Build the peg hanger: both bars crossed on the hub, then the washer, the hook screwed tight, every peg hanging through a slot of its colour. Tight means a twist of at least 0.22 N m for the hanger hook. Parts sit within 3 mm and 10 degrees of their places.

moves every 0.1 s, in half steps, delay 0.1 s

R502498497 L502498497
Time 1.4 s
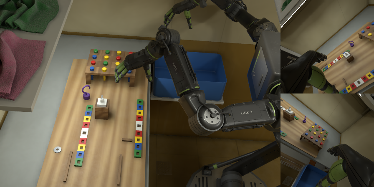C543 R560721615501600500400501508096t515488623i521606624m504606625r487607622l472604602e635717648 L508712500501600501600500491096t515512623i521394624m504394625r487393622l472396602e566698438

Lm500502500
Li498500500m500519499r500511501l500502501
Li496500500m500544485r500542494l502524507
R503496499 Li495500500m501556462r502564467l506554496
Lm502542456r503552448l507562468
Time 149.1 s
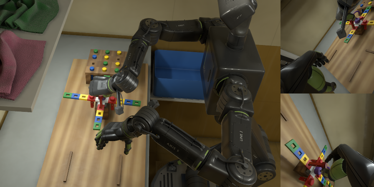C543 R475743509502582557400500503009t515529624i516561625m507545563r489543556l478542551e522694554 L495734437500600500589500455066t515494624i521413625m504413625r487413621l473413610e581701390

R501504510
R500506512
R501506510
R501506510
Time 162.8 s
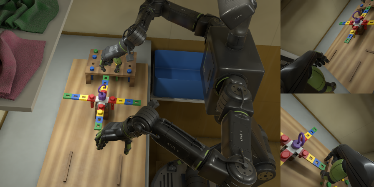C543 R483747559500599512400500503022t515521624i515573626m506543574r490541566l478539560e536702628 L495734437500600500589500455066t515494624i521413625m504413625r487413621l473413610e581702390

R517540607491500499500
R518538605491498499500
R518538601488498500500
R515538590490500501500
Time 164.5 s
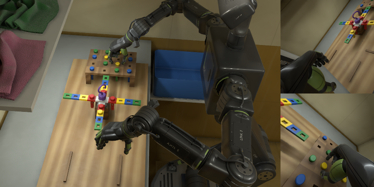C543 R488763593500600500400500502022t515521624i515573626m506543574r490541566l479539560e564709650 L495734437500600500589500455066t515494624i521413625m504413625r487413621l473413610e581702390

R501508498
Ri500494500
Rt500503501i501494500
Rt500503501i501494500
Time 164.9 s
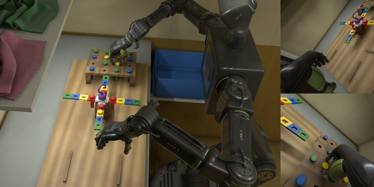C543 R488765593500600500400500502014t515525624i515566626m506543574r490541566l479539560e563710650 L495734437500600500589500455066t515494624i521413625m504413625r487413621l473413610e581702390

Rt500504500i501494500
Rt500506500i500494500
R502496501t500502499i500497499
R502482501t500506498i500494498m500500499e498490499
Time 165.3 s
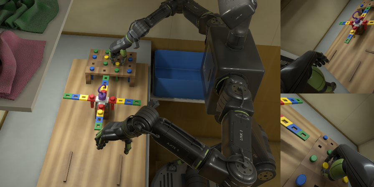C543 R488765593500600500400500502009t515528625i516562626m506543574r490541566l479539560e563710650 L495734437500600500589500455066t515494624i521413625m504413625r487413621l473413610e581702390

R502464501t501511497i502489496m500500497r500500497l501501498e502482504
R502438501t501515496i502487496e502476504
R503418499m500500497l501500497
R503404495i502487496m500500497r500500497l500500497
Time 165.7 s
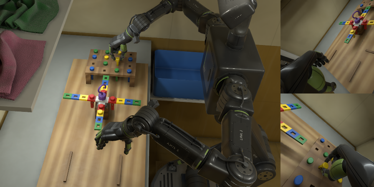C543 R488752593500600500400500502008t515529624i516561626m507544571r490541563l479539557e564705650 L495734437500600500589500455066t515494624i521413625m504413625r487413621l473413610e581701390

R502406485500504500500m500500497
R504422461500522500500m500500497r500500497l500500498
R506444434500542500500m500500497r500500497l501501498
R507470412500558500500e393470425
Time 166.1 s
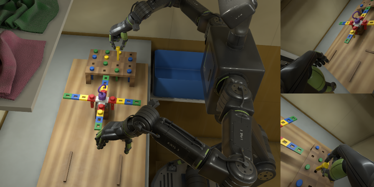C543 R489737587500600500401500513008t515529624i516560626m507544568r490540560l479539555e559701647 L495734437500600500589500455066t515494624i521413625m504413625r487413621l473413610e581701390

R509490397500566500500m500500497r500501497l500501498e381466397
R512502391499568502500e390454379
R516506392499568502500m500500497l500501498e407442366
R517504394500568500500e427432354
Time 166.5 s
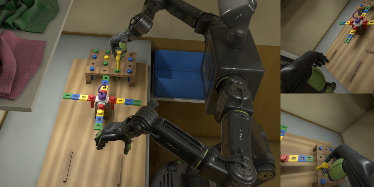C543 R490736564500600500418500558008t515529624i516560626m507544565r491541557l479541552e535693627 L495734437500600500589500455066t515494624i521413625m504413625r487413621l473413610e581701390

R519504395500568500500m500501498r499501499l500501499e447434347
R519504395499570502500e465444344
R518504397499570502500e482454347
R515508405499566502500e497468357
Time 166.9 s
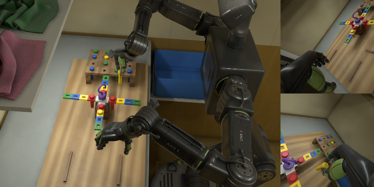C543 R494737540500600500458500591008t515529624i516560626m507545563r490542556l478542551e523679594 L495734436500600500589500455066t515494624i521413625m504413625r487413621l473413610e581701390

R516512417497562501500e497504381
R512516440497554501500
R507516465497540501500
R504510486498522499500
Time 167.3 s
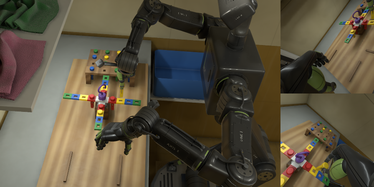C543 R497740524500600500500500600008t515529624i516560626m507545563r490542556l478542551e522678569 L495734436500600500589500455066t515494624i521413625m504413625r487413621l473413610e581701390

hold
R502498501499500502500
hold
R501498503
